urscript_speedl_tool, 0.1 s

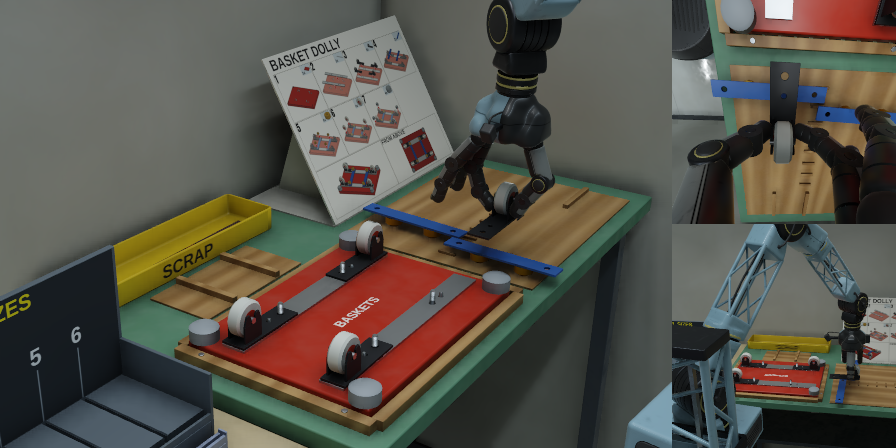R 262 598 1448, -3 100 3, -82 -4 57, 23, tips 0 -26 175, 30 96 176, 0 20 177, -30 95 176. Base. Camera 695, 0 40 91, 100 -1 0

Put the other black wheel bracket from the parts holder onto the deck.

speedl(in_tool([0.261, -0.016, -0.005, 0.00, 0.00, 0.00]), a=5)
rq_move(241)
set_thumb([0.000, 0.000, 0.000])
set_index([0.000, 0.000, 0.000])
set_middle([0.000, 0.000, 0.000])
set_ring([0.000, 0.000, 0.000])
set_base([0.000, 0.000, 0.00])
